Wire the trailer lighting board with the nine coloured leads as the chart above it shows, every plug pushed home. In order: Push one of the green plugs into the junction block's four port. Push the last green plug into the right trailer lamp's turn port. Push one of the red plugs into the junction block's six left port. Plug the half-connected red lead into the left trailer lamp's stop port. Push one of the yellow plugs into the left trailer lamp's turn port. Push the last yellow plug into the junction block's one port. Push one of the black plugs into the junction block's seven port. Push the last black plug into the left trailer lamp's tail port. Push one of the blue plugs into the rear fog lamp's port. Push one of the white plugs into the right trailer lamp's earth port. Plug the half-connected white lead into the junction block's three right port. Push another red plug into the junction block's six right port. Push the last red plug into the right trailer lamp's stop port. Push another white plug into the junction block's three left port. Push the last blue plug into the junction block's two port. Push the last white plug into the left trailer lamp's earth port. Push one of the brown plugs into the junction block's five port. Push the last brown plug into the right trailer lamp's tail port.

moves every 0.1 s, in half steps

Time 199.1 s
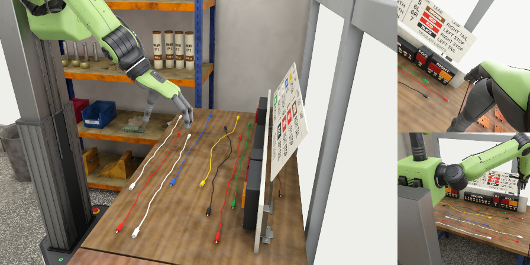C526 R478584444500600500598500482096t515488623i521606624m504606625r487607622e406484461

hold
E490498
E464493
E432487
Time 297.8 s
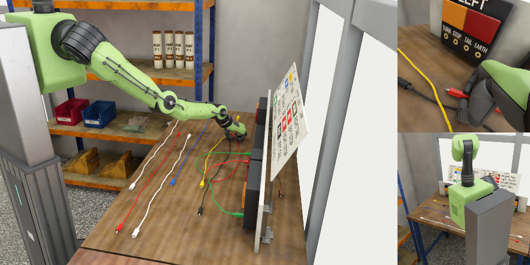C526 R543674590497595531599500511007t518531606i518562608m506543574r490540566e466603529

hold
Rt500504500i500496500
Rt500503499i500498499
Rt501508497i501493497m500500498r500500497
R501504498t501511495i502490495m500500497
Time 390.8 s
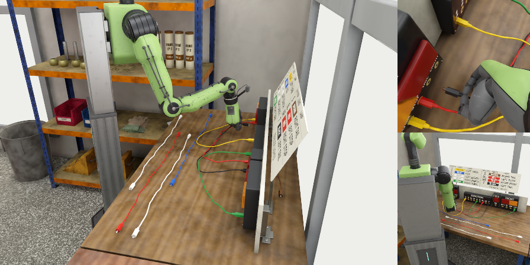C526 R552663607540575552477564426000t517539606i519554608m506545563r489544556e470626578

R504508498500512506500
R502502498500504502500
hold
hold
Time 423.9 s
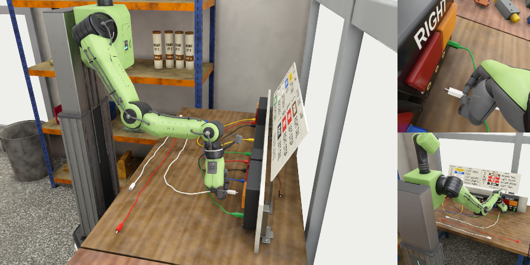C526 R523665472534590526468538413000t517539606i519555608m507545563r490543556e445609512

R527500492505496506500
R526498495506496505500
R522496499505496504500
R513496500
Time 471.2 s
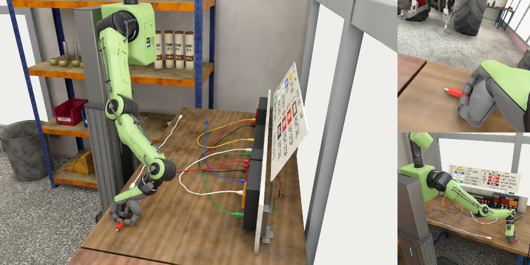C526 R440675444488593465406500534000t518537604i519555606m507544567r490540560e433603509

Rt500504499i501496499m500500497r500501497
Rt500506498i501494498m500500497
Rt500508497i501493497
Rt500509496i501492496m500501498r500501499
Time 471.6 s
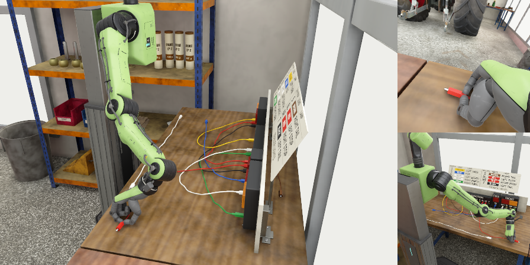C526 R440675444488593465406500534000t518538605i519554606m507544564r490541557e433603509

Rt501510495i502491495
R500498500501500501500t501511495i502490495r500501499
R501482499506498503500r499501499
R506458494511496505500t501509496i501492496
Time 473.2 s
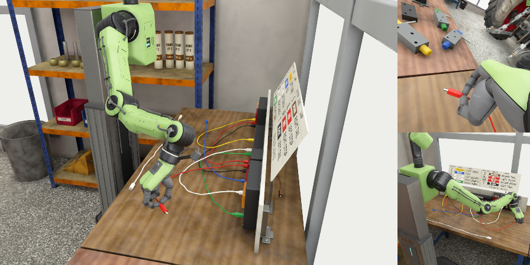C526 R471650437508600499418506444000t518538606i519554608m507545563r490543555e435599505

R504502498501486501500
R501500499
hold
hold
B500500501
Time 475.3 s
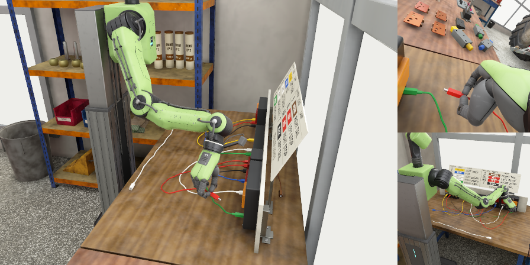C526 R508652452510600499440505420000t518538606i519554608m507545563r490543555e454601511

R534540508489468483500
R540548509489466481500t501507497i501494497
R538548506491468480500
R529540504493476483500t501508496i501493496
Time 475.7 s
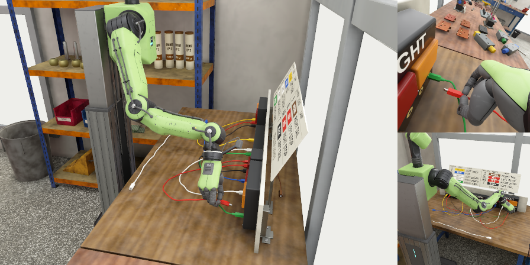C526 R516662453524597496461505408000t518538606i519554608m507545563r490543555e449606514

R518528502495484486500t501509495i502492495
R509512499497492492500t501508496i502493496
R502504499t501506497i501494497
R500500500
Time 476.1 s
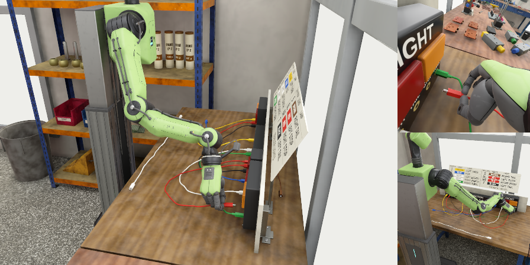C526 R518665453528596495467505406000t517538606i520554608m507545563r490543555e447607515

hold
Rt501506497
hold
R509500496504502502500
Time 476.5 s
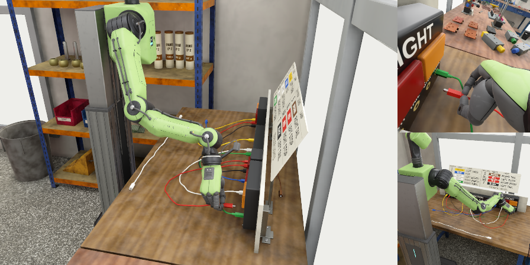C526 R518665453528596495466505406000t517538606i519554608m507545563r490543555e447607515

R519500492508502504500
R527498494509502506500
R528498498512502507500
R523496499
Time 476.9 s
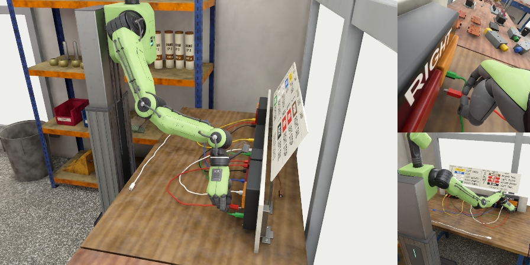C526 R523665453524597502464511407000t517538607i519554608m507545563r490543555e457603516

R515496497506500501500t501507496i501493496
R512498497t501509495i501492495
R512498497502498499500t502510495i502491495
R513498498502498499500t502511494i502490494
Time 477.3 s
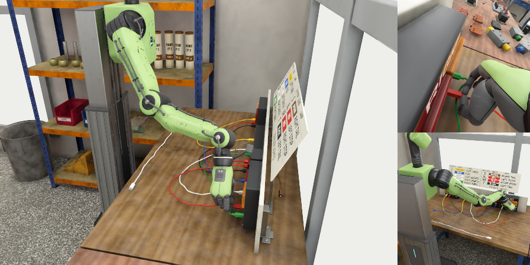C526 R525665452524597504464513407000t517538607i522552608m507545563r490543555e462601516

R513498498t502512493i501489493
R512498497t502513492
Ri500489493
hold
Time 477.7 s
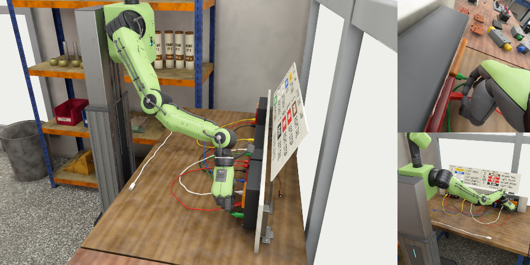C526 R526665452524597505465514407000t515539606i520553607m507545563r490543555e463600516

hold
R496498498497500499500
R486500500496500501500
R477500501494500502500
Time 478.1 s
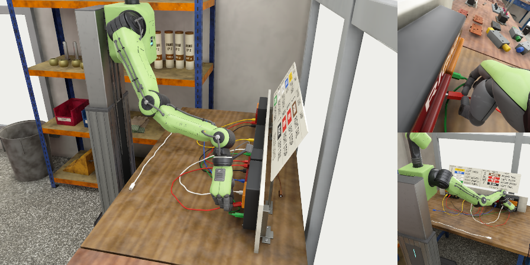C526 R524664453524597503465512407000t515539606i520552607m507545563r490543555e461602516

R472500502494500502500
R472500505494500502500
R476500507t503509495i500492495
R486500507498500501500t503506497i500495497
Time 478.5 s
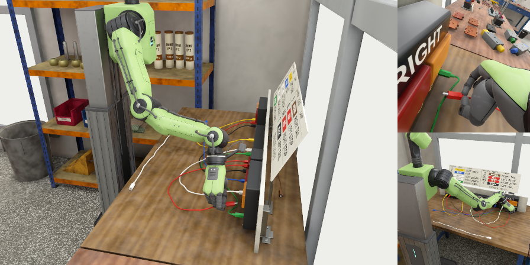C526 R519664453523597499464508407000t515538606i519553608m507545563r490543555e453605515

hold
hold
hold
R500500500
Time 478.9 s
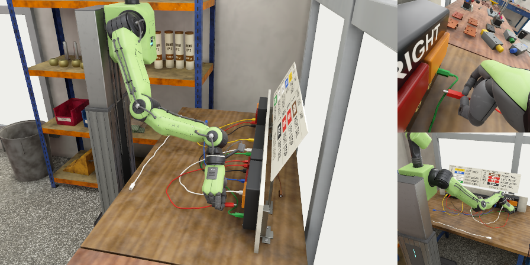C526 R518664453523597499464507407000t516538607i519553608m507545563r490543555e452605515

R503500498503502501500
R509500492507504503500
R515500490508506504500
R516500491511506505500
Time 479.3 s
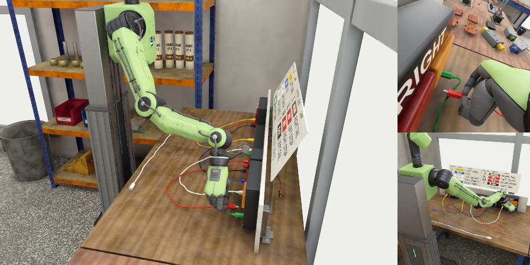C526 R521665452521598503461511409000t516538607i519553608m507545563r490543555e458603515

R514500495513506505500
R514498500513506505500
R514496503512506504500
R509496503
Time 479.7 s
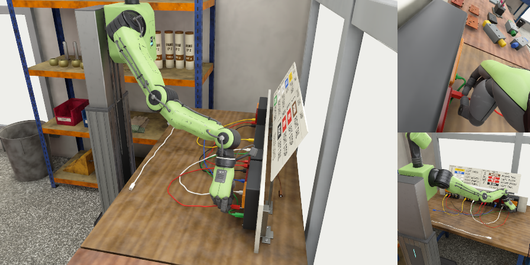C526 R523664452518598511457518412000t516538607i519553608m507545563r490543555e468596515

R507498503503500501500
R504500499503500501500
R506500498
R506498498502500499500
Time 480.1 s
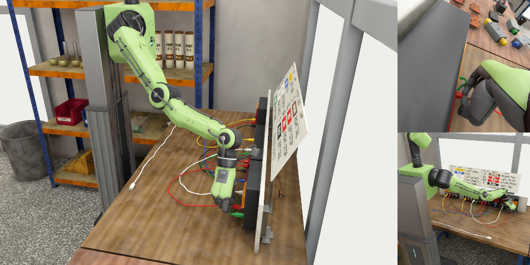C526 R524664452518597513457520412000t516538607i519553608m507545563r490543555e471594515

R506500498503500501500t502508496
R506500498t502509496i501493496
R507498500502500499500t503510495i502492495
R507498500502500499500t503511494i502491494
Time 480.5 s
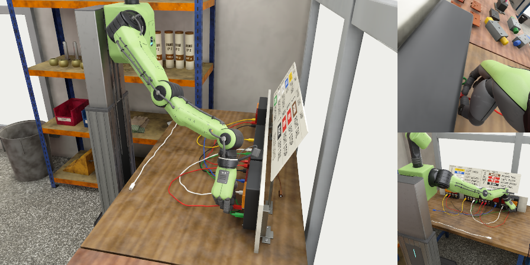C526 R525665452518597515456522413000t517538607i522553608m507545563r490543555e473592515

R509498499502498499500t503512493i501489493
R513496498502498499500t502513492
R509498499502498499500i501488493
R511498498502498499500
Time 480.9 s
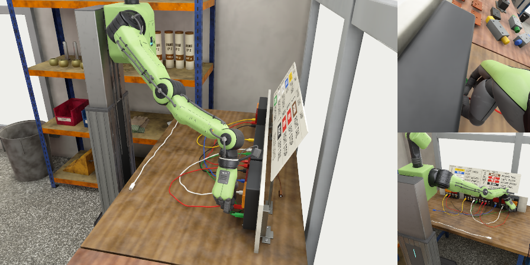C526 R525664452519597516457523413000t515539606i519553608m507545563r490543555e475590514

R509498499502498499500
hold
hold
hold
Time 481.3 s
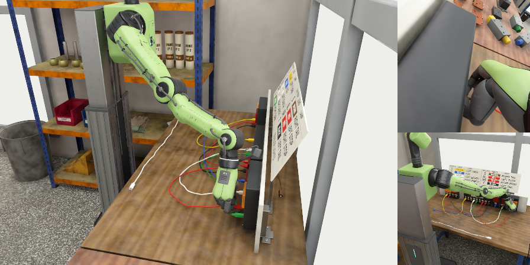C526 R526665452519597517457524413000t515539606i519553608m507545563r490543555e476588514

R513498498499498496500
R519496496498498494500
R525494497497498492500
R528494498497496492500
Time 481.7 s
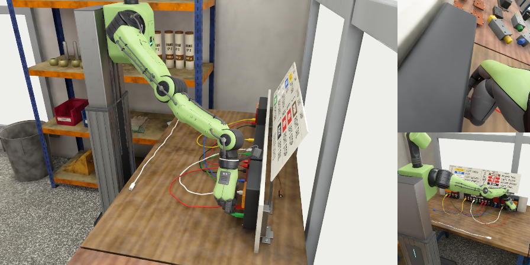C526 R527665452522596516458525413000t515539606i519553608m507545563r490543555e476587514

R530494498497496492500
R530494498497496492500
R532494500
hold
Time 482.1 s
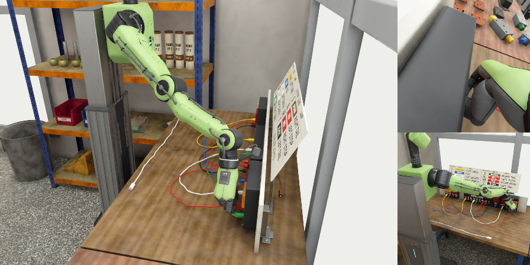C526 R528664452525596515458525413000t514539606i519553608m507545563r490543555e477587514

R529496500498494497500
hold
hold
R516498499501496502500
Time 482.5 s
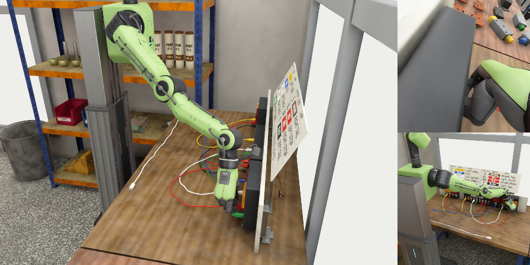C526 R528664452525596515458524413000t514539606i519553608m507545563r490543555e476588515

R504500499505498507500
R502500499505498507500t505509495i502492495m500500502r500499503
R500500500503498505500t504501498i500500498m500499504r500497506
Rt503496500i499506500m499500508r500498506
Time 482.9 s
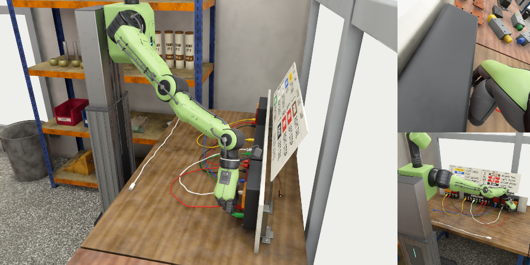C526 R527664452521596517457525413000t516538606i519554607m507544566r490541559e477587514

R503500498t502495500i498507500r500498507
R502500496t502495501i499507501r500499506
Ri499506501m500500502
Rm500500502
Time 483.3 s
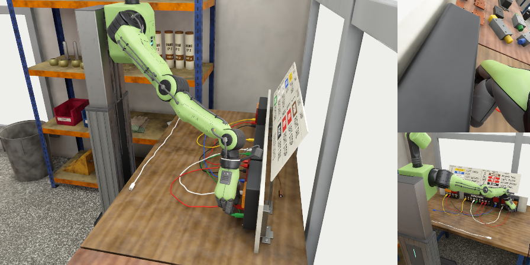C526 R528665452521596517457525413004t518533607i518559607m506545571r490540566e478586514

Rt499500500
R499498496500500500500t499498499i498507501m500500502
R494490499501508502500t499498500i498508502
R489480502501518504500i499508502m500499501
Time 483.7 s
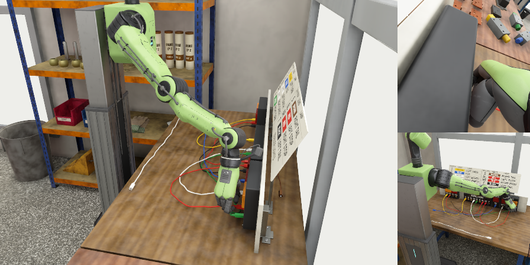C526 R527663453521596517454525415007t517531606i518563608m506544573r490540566e477587514

R476472507501530509500m500499501
R460468513500540510500
R448472523496548512500i500497500
R439482532493552512500i500496499
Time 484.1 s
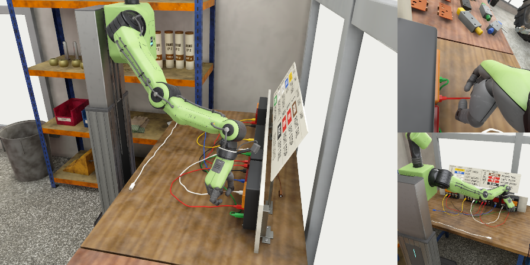C526 R518657456518598509428519433009t517531607i517566609m506543574r490540566e471593514

R431496538488552511500
R425508542482550510500i500498499
R422520546478548507500
R422528549476546504500i500499500
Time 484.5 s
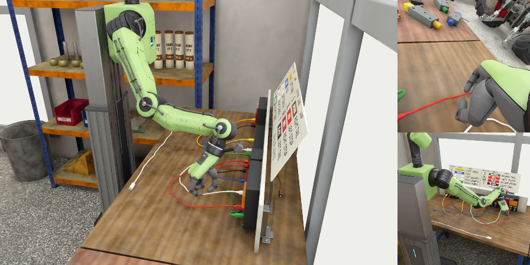C526 R503660464512599489408507461008t517531607i518564608m506543574r490540566e459603516

R426534548473546499500
R434534545472544495500
R447526536472540490500
R460518530473536489500
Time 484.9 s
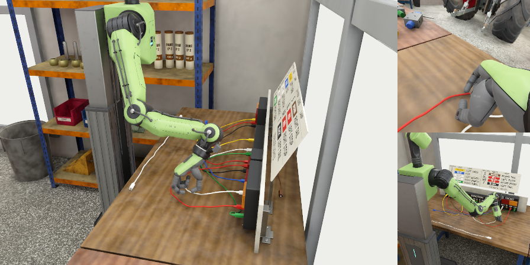C526 R490665471510593466401507490007t517531607i518563608m506543574r490540566e446612520

R476510521480530489500
R489504512487522492500
hold
hold
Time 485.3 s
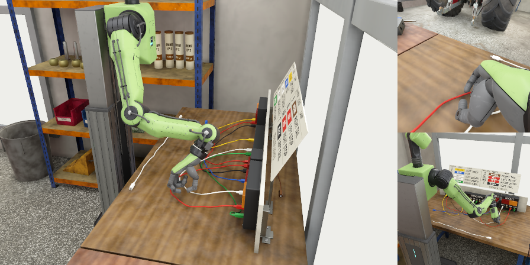C526 R487666473509590457401511502007t517531607i518563608m506543574r490540566e442614522

R500500500
R500500500500500500500
hold
B494500503
B484500507
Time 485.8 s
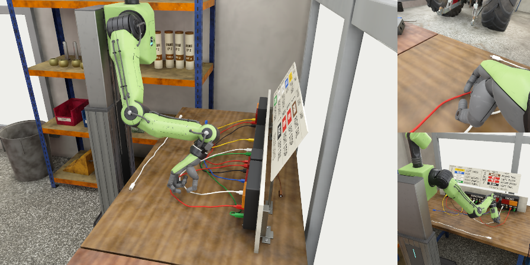C526 R487667474509590457401511501007t517531607i518563608m506543574r490540566e442614522

B472500513
B462499518
B452499523
R499498503 B444499526
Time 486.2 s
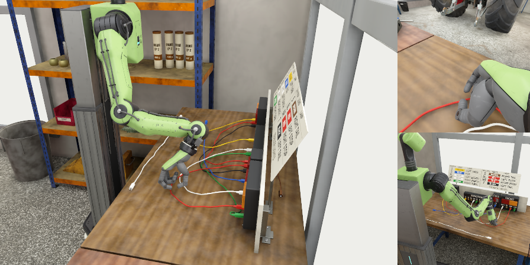C526 R477666480512590458401511496007t517531607i518563608m506543574r490540566e432614526

B438498528
B434498531
B432498530
B432498530
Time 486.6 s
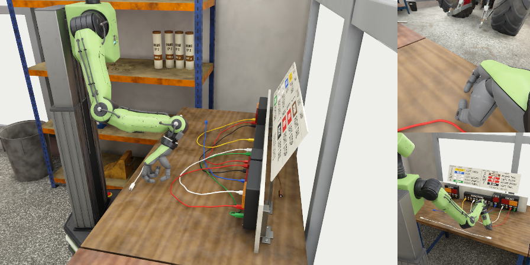C526 R461666490516590459402511487007t517531607i518563608m506543574r490540566e412614531

B434498530
B439498528
B446499525
B453499521
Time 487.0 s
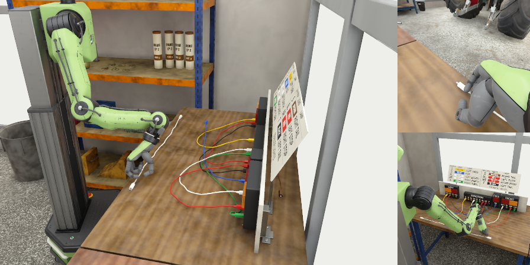C526 R446666497519590460403511479007t517531607i518563608m506543574r490540566e393614534

B462499517
R502502499 B473499513
B485500506
hold
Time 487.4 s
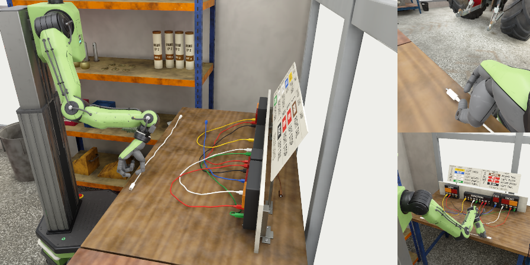C526 R439666499520590461404511476007t517531607i518563608m506543574r490540566e384614534

hold
R502500499
hold
hold
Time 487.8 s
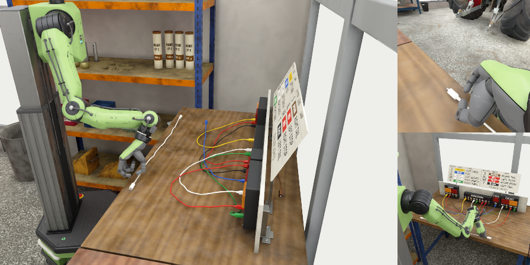C526 R440666499520590461404511476007t517531607i518563608m506543574r490540566e384614534

hold
hold
R502508495504500505500
R501514491506502511500
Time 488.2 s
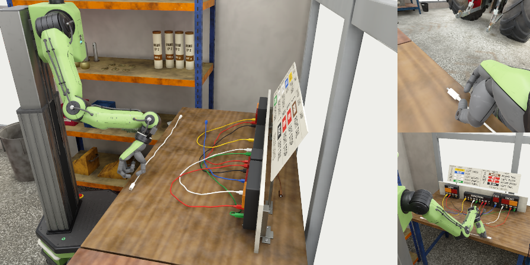C526 R440667498518591462403509476007t517531607i518563608m506543574r490540566e385613534

R500520489509502514500
R500524489512502515500
R499522490512502515500
R498518494510500511500
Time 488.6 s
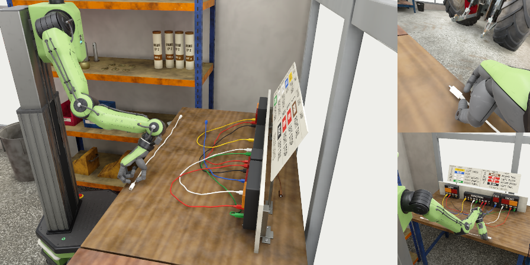C526 R439672496507595469402500478007t517531607i518563608m506543574r490540566e392611536

R499518498506500506500
R500518500503500501500
R498512501
hold
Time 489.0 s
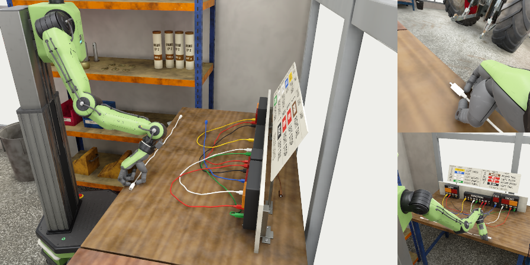C526 R439674496506596472402500478007t517531606i518563608m506543574r490540566e394610537

hold
Rt500503500i500496500
Rt500504500i501495500
hold
R498504501500500500500t500501499i500498499
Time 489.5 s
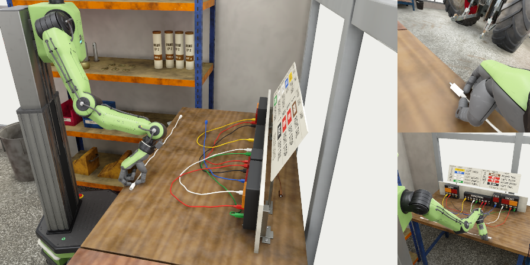C526 R439674496506596472402500478002t518534606i518559608m506543574r490540566e394610537

Rt501505497i501495497m500500498r500501498
Rt501510495i502491495m500500497r500500497
Rt501510495i502490495m500500497r500500497
R500500500t500505499i500495499m500500497r500500497
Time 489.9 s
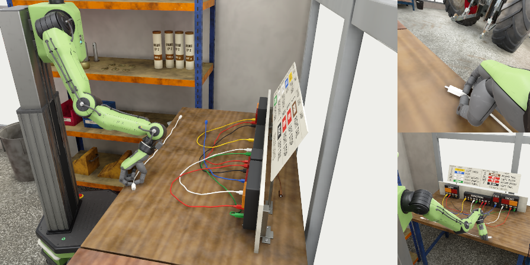C526 R439675496506596472402500478000t518538604i520555605m506543571r490540564e394610537

R500500500t500502500i500498500m500500497r500500497
Rm500500497r500500497
Rt500504499i501496499m500500497r500500497
Rt501506498i501494498m500500497r500501497
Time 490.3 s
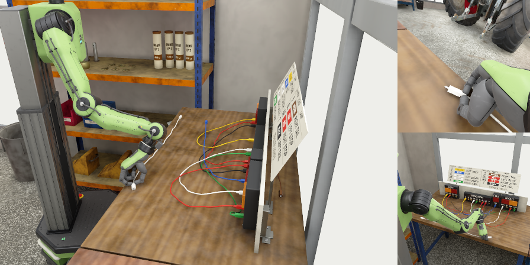C526 R439675496506596472402500478000t518538605i519555606m506543568r490540560e394610537

Rt501507497i501493497m500500497r500501497
Rt501509496i501491496m500500497
Rt501510495i501490495r500501498
Rt501511495m500501498
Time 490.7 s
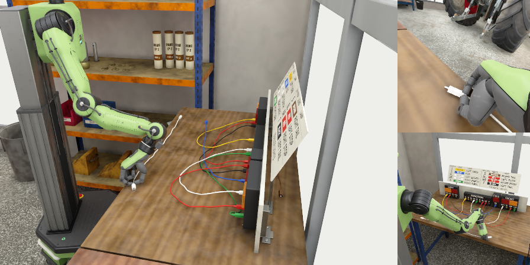C526 R439675496506596472402500478000t518539605i520554607m506544564r490541557e394610537

Rr500501499
Ri500490494m500501499r500501499
hold
R500500500
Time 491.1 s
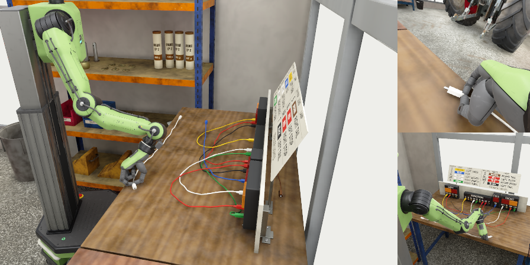C526 R439675496507596472402500478000t517539605i519554607m506545563r490543556e394610537

R504488499500496500500
R509470495499490498500
R519448487496484495500t502507496i502492496
R528434484495480491500t501504498i501495498
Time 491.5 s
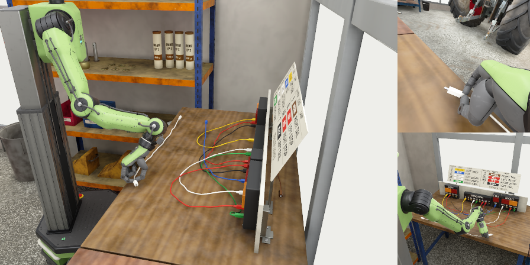C526 R441669495510595471404501472000t517539605i519554607m506545563r490543555e392610535

R543428485498472488500
R553432488501466491500
R556446491508466497500t501505498
R553462494512468504500
